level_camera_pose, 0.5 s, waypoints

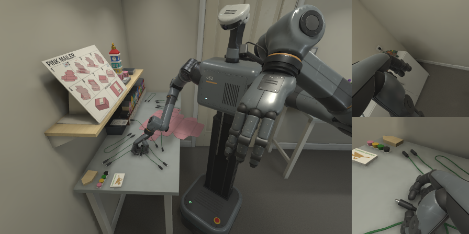R -219 746 795, 9 88 -46, -100 6 -7, 11, tips 18 28 107, 26 65 109, 6 44 75, -13 40 67. L 147 220 287, 0 100 0, 61 0 79, 96, tips 17 13 122, 29 -106 123, 6 -107 125, -18 -107 121. Base. Camera 743, 0 51 86, 100 0 0
R445686449509588454400506493011t500500500i500500500m500500500r500500500 L537555322500600500561500579096t500500500i500500500m500500500r500500500 B500500500

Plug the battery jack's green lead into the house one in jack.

R445687449509588454400507494010t498501502i500497500 L536555322500600500561500579096
